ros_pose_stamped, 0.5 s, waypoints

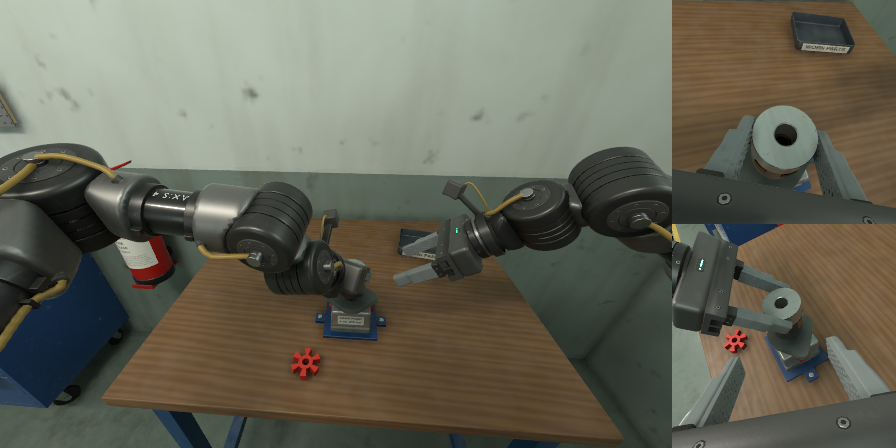R 497 -167 209, 35 68 -64, 89 -46 0, 78. L 546 -76 155, 64 -45 -63, -57 -82 0, 55. Base. Camera 140 -8 517, 85 -7 -52, -9 -100 0
right_pose: {position: {x: 0.4972, y: -0.1667, z: 0.2092}, orientation: {x: -0.774, y: -0.471, z: -0.361, w: 0.219}}
right_gripper: {position: 0.0780}
left_pose: {position: {x: 0.5459, y: -0.0761, z: 0.1554}, orientation: {x: 0.860, y: -0.269, z: 0.413, w: 0.129}}
left_gripper: {position: 0.0546}
base: {forward: 0.0000, left: 0.0000, turn_left: 0.000}

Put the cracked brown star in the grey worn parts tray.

right_pose: {position: {x: 0.5018, y: -0.1485, z: 0.2003}, orientation: {x: -0.810, y: -0.405, z: -0.381, w: 0.187}}
left_pose: {position: {x: 0.5485, y: -0.0684, z: 0.1833}, orientation: {x: 0.860, y: -0.269, z: 0.413, w: 0.130}}
left_gripper: {position: 0.0446}
base: {forward: 0.0001, left: 0.0000, turn_left: 0.000}
